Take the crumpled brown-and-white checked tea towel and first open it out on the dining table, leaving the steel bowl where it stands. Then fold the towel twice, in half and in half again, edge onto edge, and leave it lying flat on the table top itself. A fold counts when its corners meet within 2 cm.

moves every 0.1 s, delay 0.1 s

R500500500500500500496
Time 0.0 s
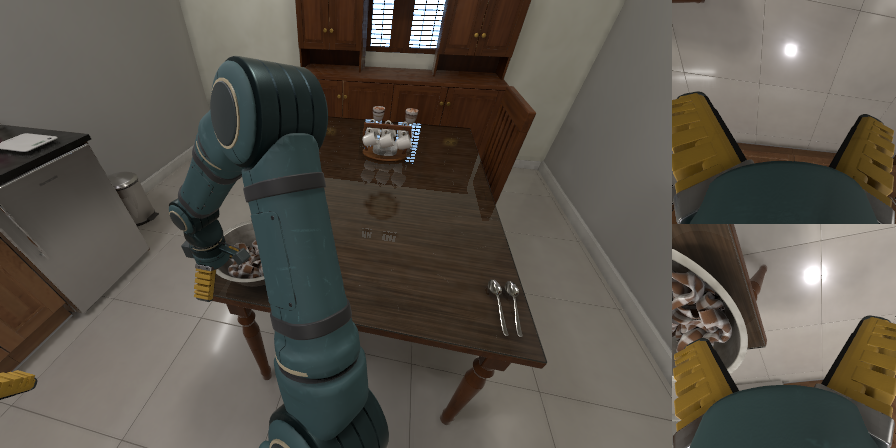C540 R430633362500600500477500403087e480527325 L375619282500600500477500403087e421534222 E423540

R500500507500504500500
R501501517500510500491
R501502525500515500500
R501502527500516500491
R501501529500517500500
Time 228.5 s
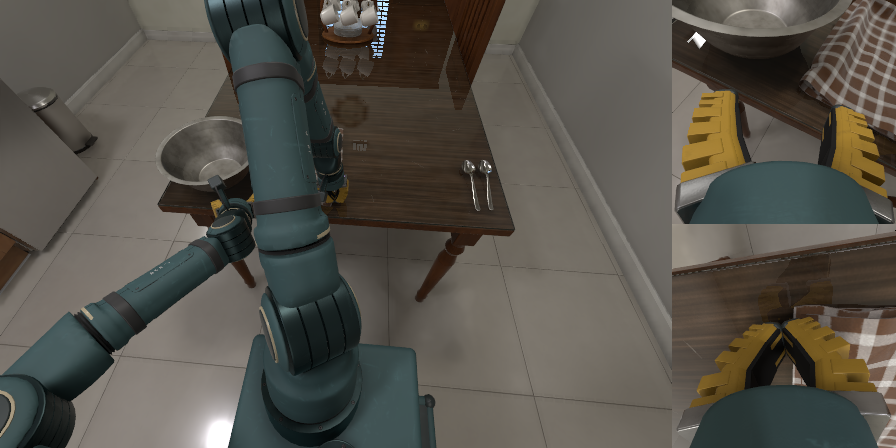C556 R496660381512599499401512509000e475536346 L439642365483553583598501520049e412595253 E415556

L516527539495515498460e532504530
L514527540497511499463
L511525533
L506518523500502500500
R500501500 L502516512
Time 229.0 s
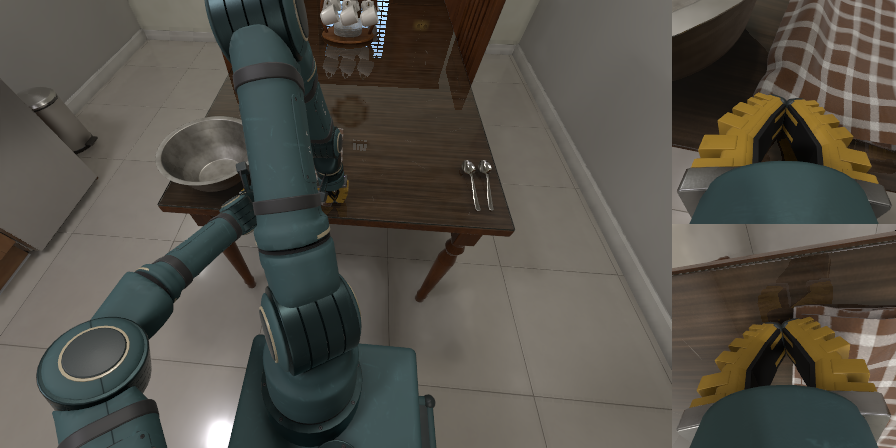C556 R496659381512599499401512509000e475536346 L446655383499558582600500500000e429598267 E415556

L501514505
L500508501
hold
L501506500
hold
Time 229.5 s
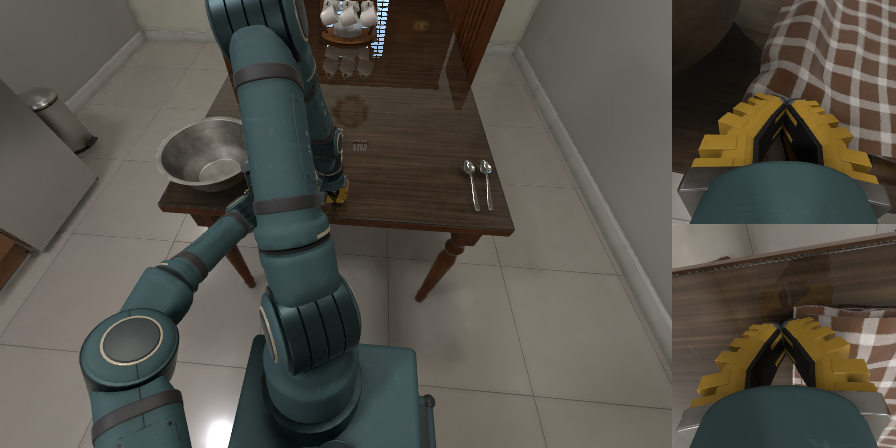C556 R496660382512599499401512509000e475536346 L447658386500557582600500500000e431600268 E415556

hold
R499501501
R497501501
R495501501
R493501501
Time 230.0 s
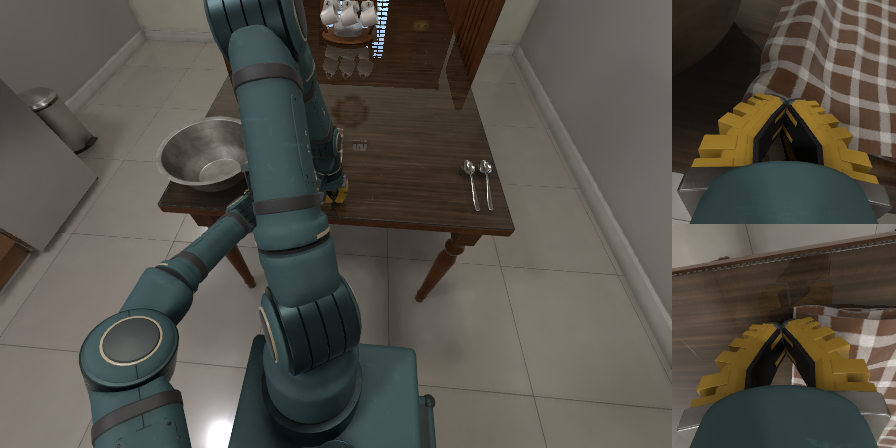C556 R496659382512599499401512509000e475536346 L447658386500557582600499500000e431600268 E415556

R493501501
R493501501
R493501501
R493501501
hold
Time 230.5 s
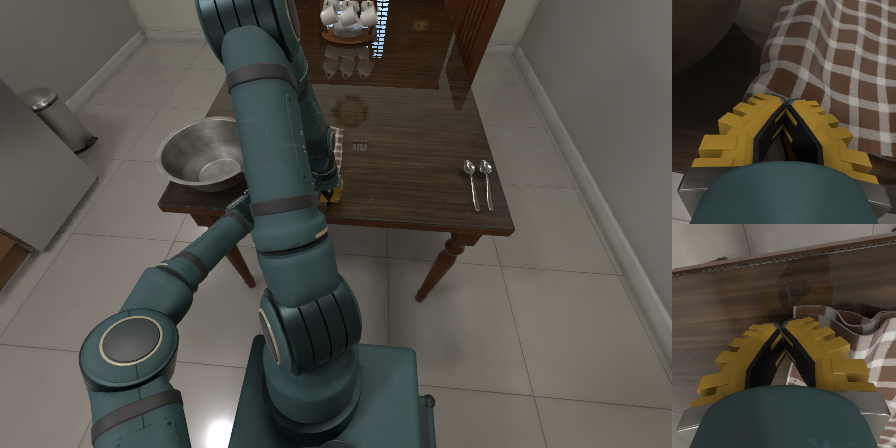C556 R492659382512599499401512509000e473536346 L447658386500557582600499500000e431600268 E415556

R499502501
hold
hold
R506501500
R511501500
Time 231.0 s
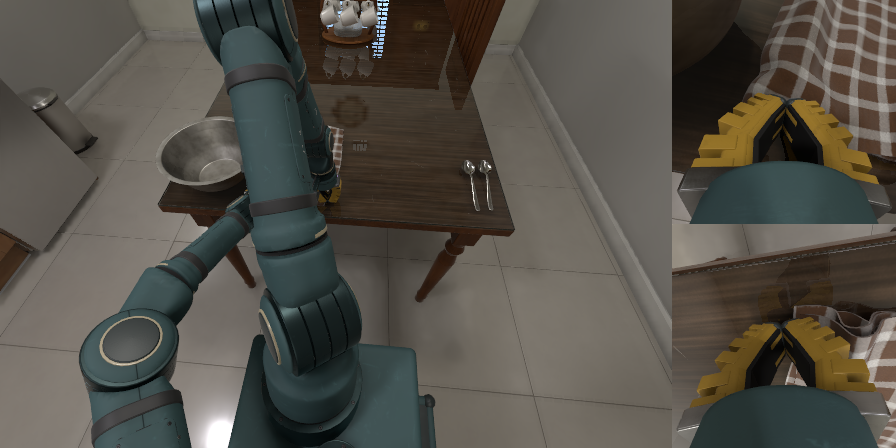C556 R492659382512599499401512509000e472536346 L447658386500557582600499500000e431600269 E415556

R514500499 L501506500
R511498499500500500510
R505494500500500501507
R498492501500500502513
R493493501500500504500
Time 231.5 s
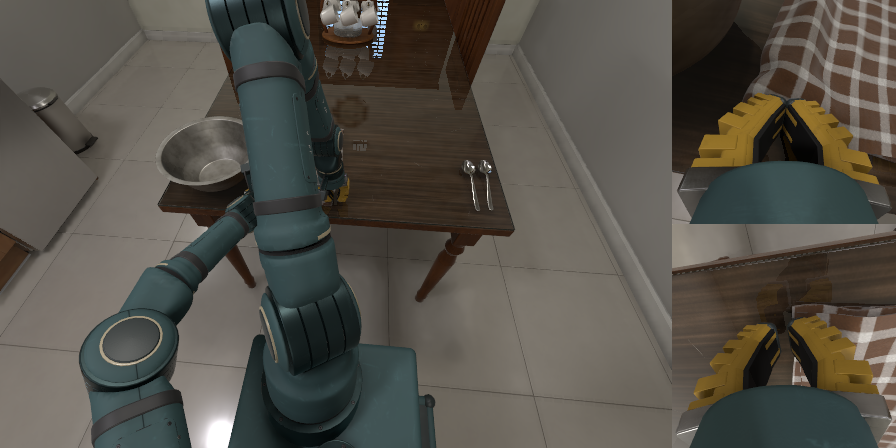C556 R496658382511599499401511509012e476535345 L447658386500557582600499500000e431600268 E415556

R489497501500500505511
R488499501500500506500
R486499501500500506516
R487499502501500506500
R488499502501500506500
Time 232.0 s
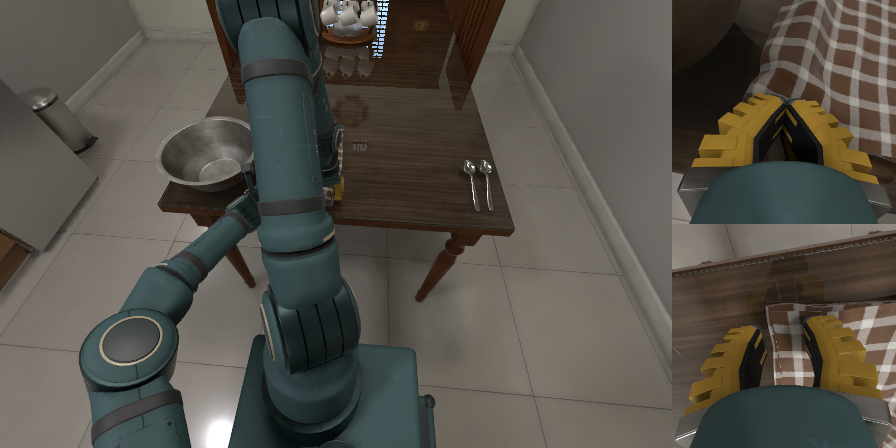C556 R490656382501600500400501509034e479533344 L447658386500557582600499500000e431600268 E415556

R493500501
hold
hold
hold
R499504500
R499508500
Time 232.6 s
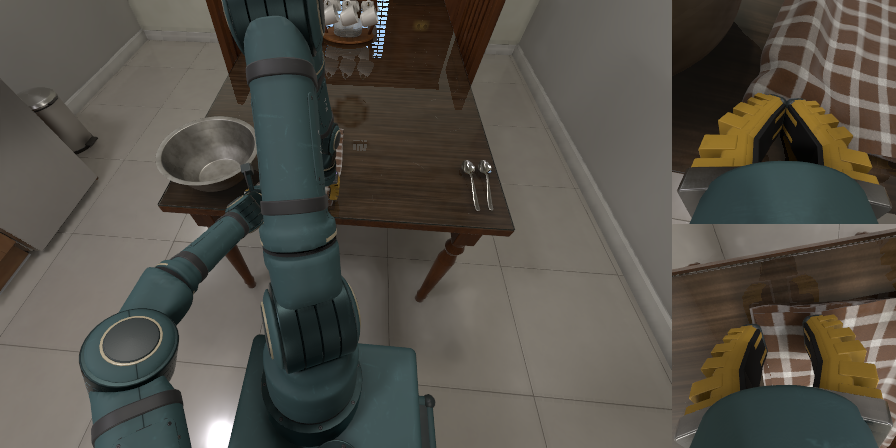C556 R488656382497600500400497509034e481532343 L447658386500557582600499500000e431600268 E415556

R499510501
R499509501
R499506501
hold
R500502500500500500497
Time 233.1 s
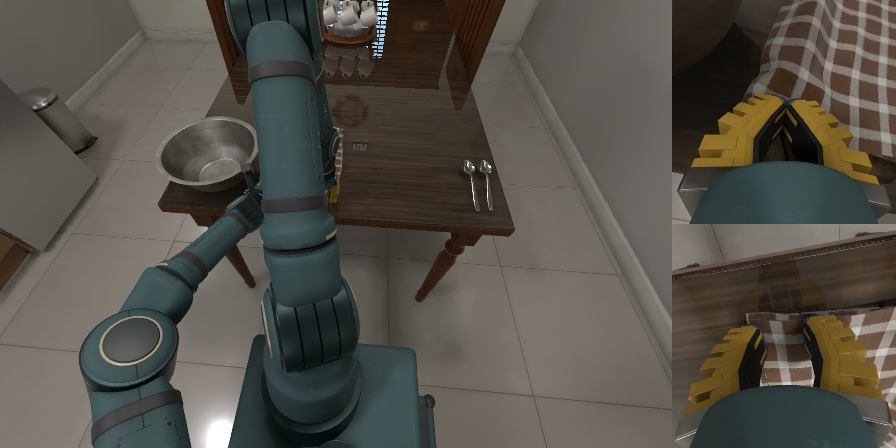C556 R487659382497600500400497509034e480535346 L447658386500557582600499500000e431600269 E415556

hold
hold
hold
hold
R498502501499500500490
R497502501499500500490
